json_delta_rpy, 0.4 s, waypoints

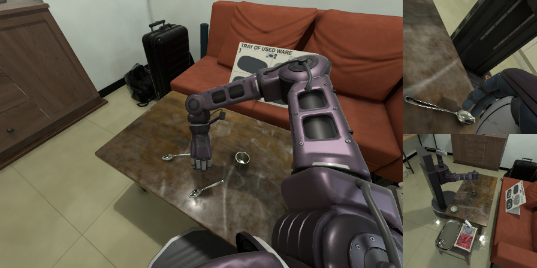R 367 -156 106, 0 0 -100, -95 32 0, 32, tips 13 17 104, 18 61 105, 3 62 105, -10 62 102, -24 64 92. Base. Head -24 49. Camera 124 -34 566, 60 -27 -75, -41 -91 0

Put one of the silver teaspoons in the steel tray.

{"arm": {"position": {"x": -1.6, "y": 0.5, "z": 1.3}, "rotation": {"roll": 0.0, "pitch": -0.2, "yaw": -0.5}, "grip": 0.40, "thumb": {"thumb_x": 0.1, "thumb_y": -0.3, "thumb_z": 0.0}, "index": {"index_x": 0.0, "index_y": -0.6, "index_z": 0.0}, "middle": {"middle_x": 0.0, "middle_y": -0.3, "middle_z": -0.3}, "ring": {"ring_x": 0.0, "ring_y": -0.2, "ring_z": 0.0}, "little": {"little_x": 0.0, "little_y": 0.0, "little_z": -0.1}}, "base": {"forward": 82.8, "left": 34.3, "turn_left": 4.7}}
